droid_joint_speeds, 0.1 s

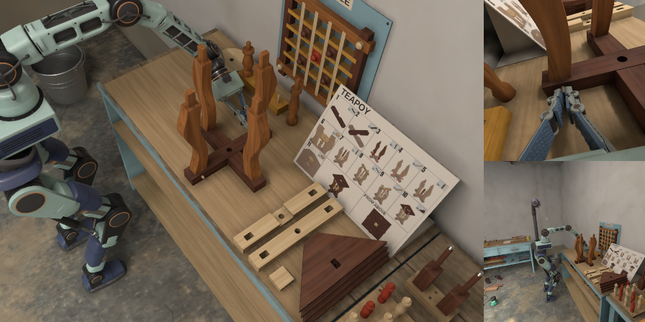R joints 5 79 -6 64 -69 57 -45, 626 -319 34, 1 -85 -53, -100 -2 1, 6. Torso joints 350. Base. Camera -38 -1112 1247, 37 46 -81, 79 -61 1

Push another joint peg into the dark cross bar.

[-0.02, 0.00, -0.03, 0.02, -0.02, -0.01, 0.07, 1.00, 0.000, 0.000, 0.000, 0.00]
